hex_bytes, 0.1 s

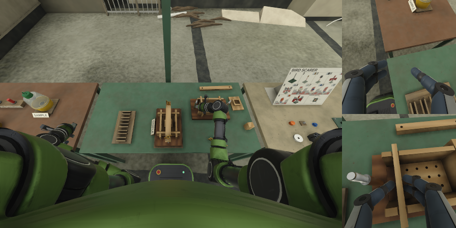R 242 799 491, 10 83 55, 99 -9 -6, 16, tips 0 -17 145, 12 16 147, -12 16 146. L -558 632 205, -51 85 16, 31 0 95, 50, tips 0 34 145, 12 -33 146, -12 -33 147. Base. Head 0 62. Camera 875, 0 88 47, 100 0 0

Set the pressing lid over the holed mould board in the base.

800800800800800800D4B8008008008008008008008008008008008008008008009A8800800800800800800800800800800800800800800
